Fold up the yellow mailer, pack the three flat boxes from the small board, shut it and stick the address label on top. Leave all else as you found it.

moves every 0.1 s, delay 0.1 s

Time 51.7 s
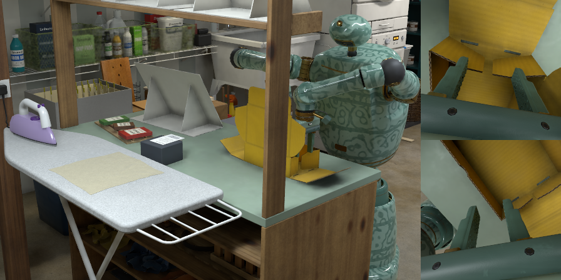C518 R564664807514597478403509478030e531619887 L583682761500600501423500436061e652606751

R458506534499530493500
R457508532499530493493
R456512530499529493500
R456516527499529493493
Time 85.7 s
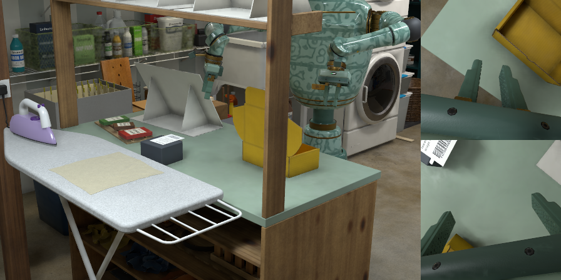C518 R496645831479598497489501599107e509588906 L611646795482589458408500539026e690581829

B478452548
B479453548
B480454547
B480455546
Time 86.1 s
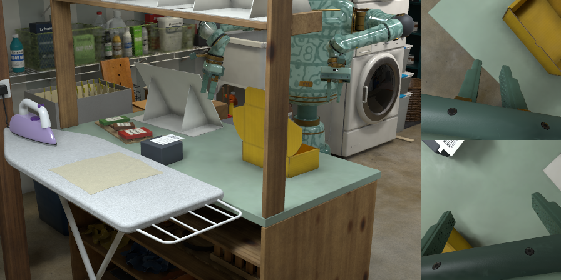C518 R498645829480598494474501597107e499588904 L616646809489589456403500524026e689581856

B480456544
B481458542
B482461540
B483463538
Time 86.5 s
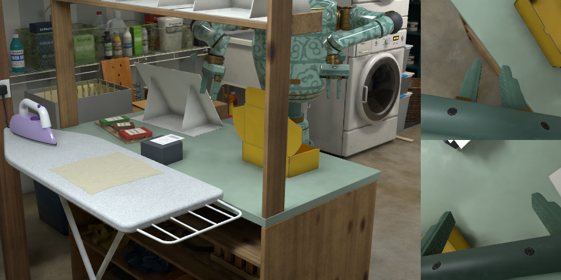C518 R499645826481598491461501592107e490588901 L619646823495589455401500511026e685581879

B484466535
B485469532
B487471529
B488474526
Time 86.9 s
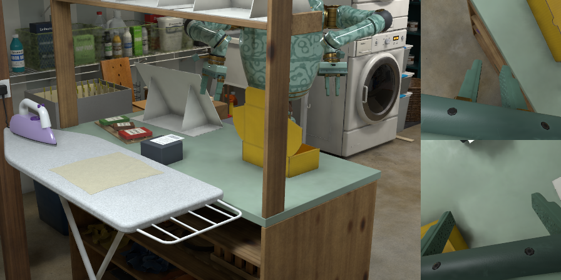C518 R500645824482598490452501588107e483588898 L620646834500589454400500500026e680581897

B489478523
B491481520
B493485516
B495489512
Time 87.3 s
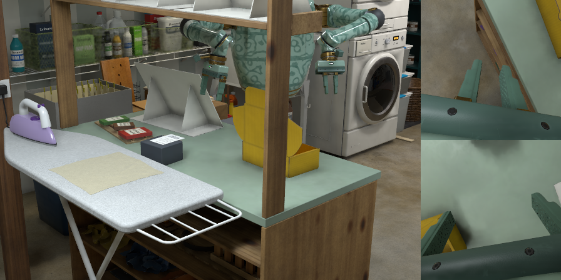C518 R501645823483598488446501584107e479588895 L620646841503589454400500494026e675581909

B496492508
hold
hold
hold
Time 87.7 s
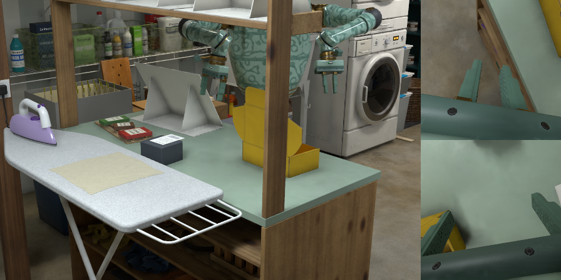C518 R502645823483598488444501583107e478588894 L620646843504589454400500492026e673581913

hold
hold
hold
hold
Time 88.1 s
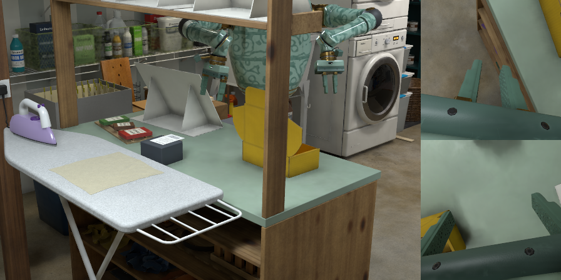C518 R502646823483598488444501583107e478588894 L620646843504589455400500492026e673581913

hold
R491503505
R480507510
R468511516
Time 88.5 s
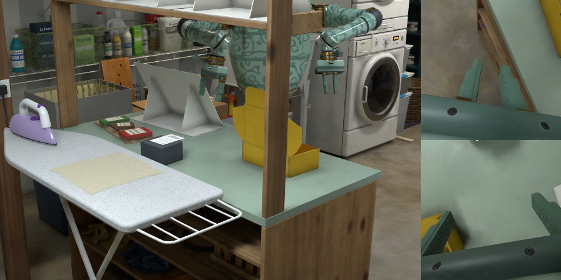C518 R499647824483598488444500583107e476588895 L621646843504589455400500492026e673581913

R458515521
R450518525500501500500
R446520527
R444520527
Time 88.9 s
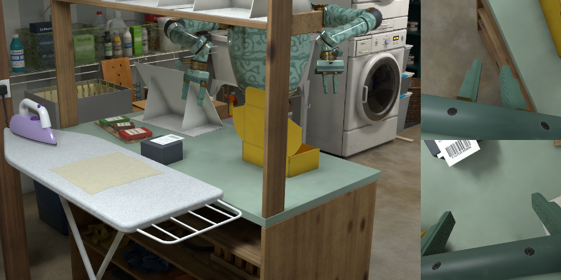C518 R479654833483598488445501583107e462591904 L620646843504589455400500492026e673581913

R443520527501500500500
R443521528
R443521528500501500500
R443520528500501500500
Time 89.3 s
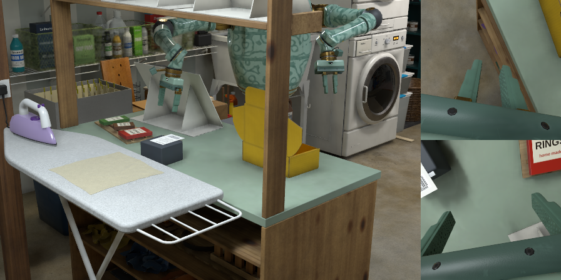C518 R454663845483598488445500584107e448594919 L620646843504589455400500492026e673581913

R445519527
R452516523
R461513519500501500500
R472510514
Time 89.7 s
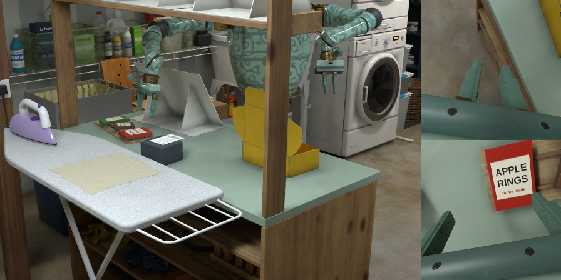C518 R431672855483598488446500584107e442595930 L620646843504589455400500492026e673581913

R481506510
R490502505
hold
R500500500
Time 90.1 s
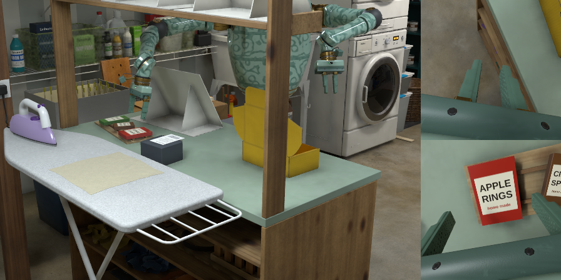C518 R424674859483598488446501584107e440595933 L620646843504589455400500492026e673581913

hold
R500501501
R500506501
R500512502500501501496
R499521503
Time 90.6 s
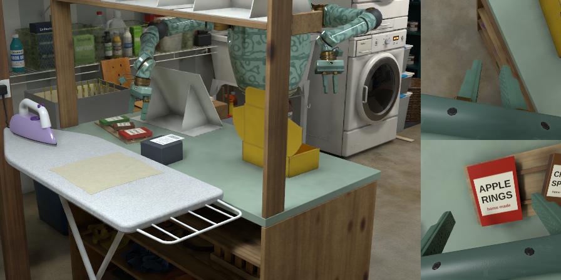C518 R424676859483598489446500584107e440596933 L620646843504589455400500492026e673581913

R498528503
R499529503
R499526503500501500496
R499519503
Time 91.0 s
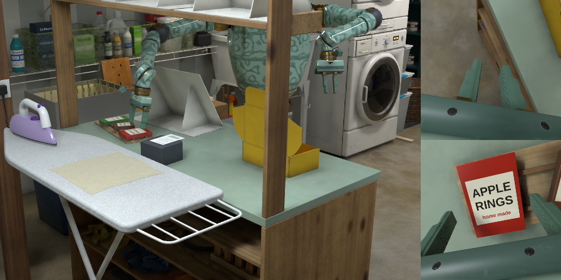C518 R423687860482598489447500585103e442600930 L620646843504589455400500492026e673581913

R499513502500500500496
R499507501
R500503500
hold
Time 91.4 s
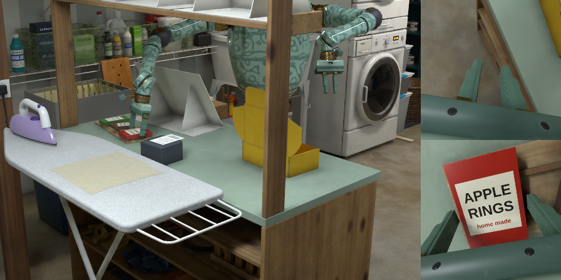C518 R423694860482598489448500585095e444604929 L620646843504589455400500492026e673581913

hold
R500499501500500500483
hold
hold
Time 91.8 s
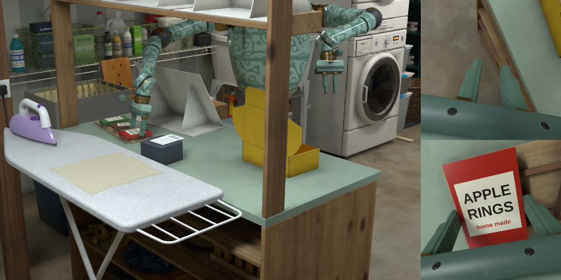C518 R423694860482598489448500585084e444604928 L620646843504589455400500492026e673581913

hold
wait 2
R500489500
R501477500
R501463501
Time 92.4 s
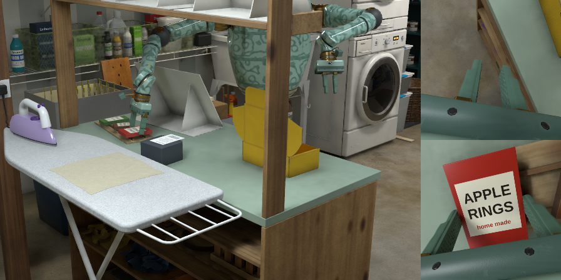C518 R423691860482598489448500585083e444603929 L620646843504589455400500492026e673581913

R503453499
R513450489
R525454476
R537467465e513494472
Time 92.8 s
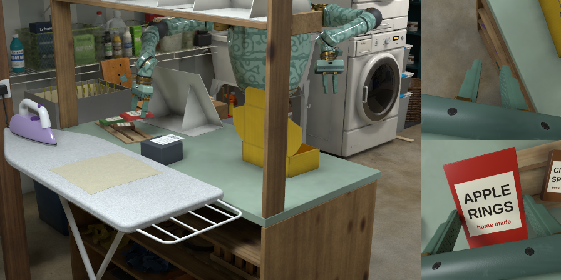C518 R427671857482598489448500585083e440595933 L620646843504589454400500492026e673581913

R545482457e522499460
R548492454
R549499456
R552501460499499501500
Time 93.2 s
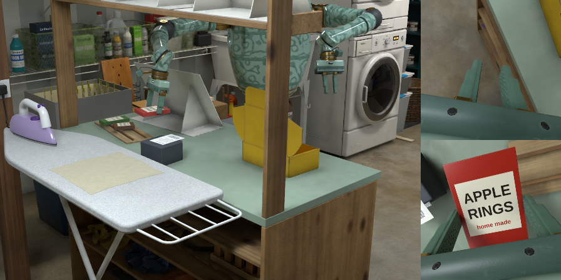C518 R446664839483598490448499585083e449595918 L620646843504589455400500492026e673581913

R556501466499498501500
R561499478499497500500
R564498490499497500500
R563498506500497500500
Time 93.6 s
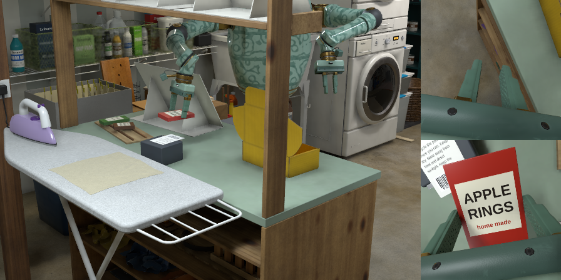C518 R472664826482598489445500584083e464597903 L620646843504589455400500492026e673581913

R561497519500497500500
R558495530500497499500
R555493537
R552493541501498499500
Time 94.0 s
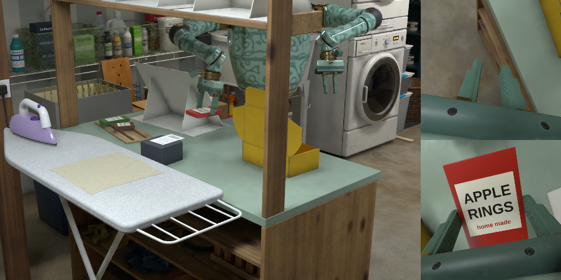C518 R499663836482598487442500581083e467596901 L620646843504589455400500492026e673581913

R550493540501497499500
R538491528501497500500
R523490514501498500500
R507492500
